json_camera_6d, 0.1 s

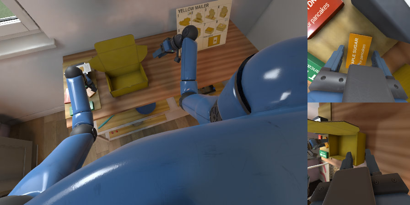R 22 -283 766, -66 17 73, 69 -24 69, 34. L -431 -79 848, -16 29 95, 63 -71 32, 72. Base. Camera 767, 0 -41 -91
{"right": {"position": [0.022, -0.283, 0.766], "rotation": [-0.292, -0.956, -0.037, 0.688, -0.237, 0.686], "gripper": 0.034}, "left": {"position": [-0.431, -0.079, 0.848], "rotation": [-0.760, -0.647, 0.068, 0.631, -0.708, 0.319], "gripper": 0.072}, "base": [0.000, 0.000, 0.000]}

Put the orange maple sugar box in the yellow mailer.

{"right": {"position": [0.022, -0.283, 0.767], "rotation": [-0.292, -0.956, -0.037, 0.688, -0.237, 0.686], "gripper": 0.034}, "left": {"position": [-0.431, -0.079, 0.848], "rotation": [-0.760, -0.647, 0.069, 0.631, -0.707, 0.319], "gripper": 0.047}, "base": [0.000, 0.000, 0.000]}
